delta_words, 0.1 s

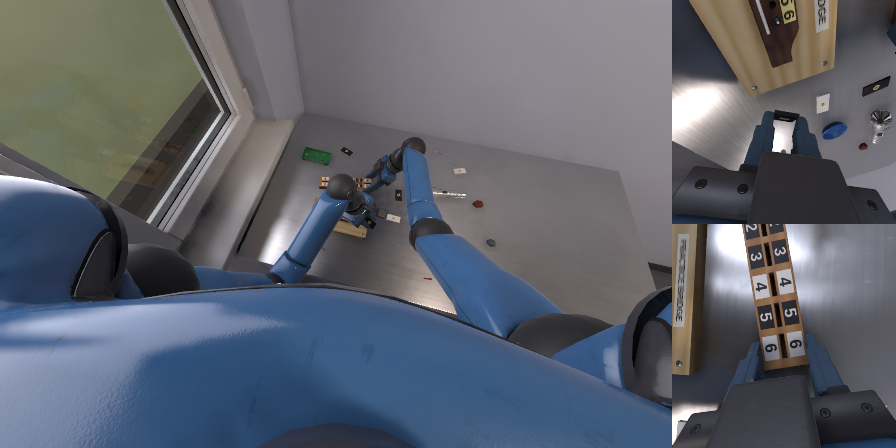R 135 746 518, -50 87 2, 5 0 100, 48. L 109 679 319, 42 91 2, 60 -30 74, 24. Base. Camera 768, 0 91 41, 100 0 0

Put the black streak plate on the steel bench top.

R right 0 tipaway 0 close 10 L right 10 down 8 near 24 tipnear 6 ccw 5 tipright 5 close 10 B500500500
